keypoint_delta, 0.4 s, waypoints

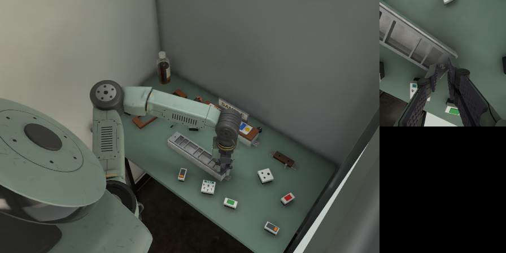R 102 1071 629, 0 100 0, 100 0 -8, 17. Base. Camera 1130, -1 80 60, 100 1 0

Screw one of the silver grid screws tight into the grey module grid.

R505501503511501469488501528 B500500500
